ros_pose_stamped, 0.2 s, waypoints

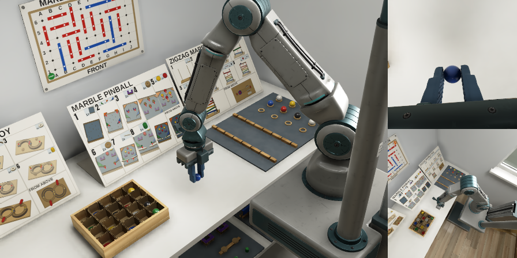R 423 179 847, 0 0 -100, 0 -100 0, 23. Base. Camera -375 842 1741, 63 -53 -57, -67 -74 -6
pose: {position: {x: 0.4230, y: 0.1790, z: 0.8471}, orientation: {x: -1.000, y: 0.002, z: 0.001, w: 0.001}}
gripper: {position: 0.0234}
base: {forward: 0.0000, left: 0.0000, turn_left: 0.000}

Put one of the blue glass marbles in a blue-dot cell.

pose: {position: {x: 0.4247, y: 0.2337, z: 0.8470}, orientation: {x: -1.000, y: 0.001, z: 0.000, w: 0.002}}
gripper: {position: 0.0003}
